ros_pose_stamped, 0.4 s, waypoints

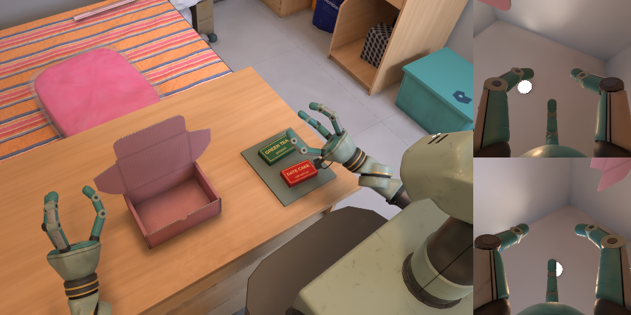R 465 -261 214, 83 38 40, -55 61 57, 82, tips 0 -50 147, 42 24 147, -42 24 147. L 528 305 294, 78 -29 56, 61 59 -53, 68, tips 0 42 147, 36 -20 147, -37 -21 147. Base. Camera 28 287 943, 48 -37 -80, -59 -80 2
right_pose: {position: {x: 0.4655, y: -0.2608, z: 0.2139}, orientation: {x: 0.066, y: 0.543, z: 0.435, w: 0.715}}
right_gripper: {position: 0.0823}
right_thumb: {thumb_x: 0.0000, thumb_y: -0.0498, thumb_z: 0.1468}
right_index: {index_x: 0.0422, index_y: 0.0245, index_z: 0.1466}
right_middle: {middle_x: -0.0423, middle_y: 0.0245, middle_z: 0.1466}
left_pose: {position: {x: 0.5282, y: 0.3046, z: 0.2935}, orientation: {x: -0.078, y: 0.462, z: -0.445, w: 0.763}}
left_gripper: {position: 0.0680}
left_thumb: {thumb_x: 0.0000, thumb_y: 0.0420, thumb_z: 0.1468}
left_index: {index_x: 0.0364, index_y: -0.0204, index_z: 0.1469}
left_middle: {middle_x: -0.0365, middle_y: -0.0213, middle_z: 0.1469}
base: {forward: 0.0000, left: 0.0000, turn_left: 0.000}

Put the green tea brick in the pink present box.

right_pose: {position: {x: 0.5194, y: -0.2528, z: 0.1723}, orientation: {x: 0.284, y: 0.631, z: 0.508, w: 0.512}}
right_index: {index_x: 0.0423, index_y: 0.0251, index_z: 0.1468}
right_middle: {middle_x: -0.0423, middle_y: 0.0251, middle_z: 0.1468}
left_pose: {position: {x: 0.5728, y: 0.3315, z: 0.2517}, orientation: {x: -0.236, y: 0.610, z: -0.441, w: 0.615}}
left_gripper: {position: 0.0688}
left_thumb: {thumb_x: 0.0000, thumb_y: 0.0424, thumb_z: 0.1468}
left_index: {index_x: 0.0367, index_y: -0.0205, index_z: 0.1469}
left_middle: {middle_x: -0.0367, middle_y: -0.0215, middle_z: 0.1469}
base: {forward: 0.0000, left: 0.0001, turn_left: 0.000}
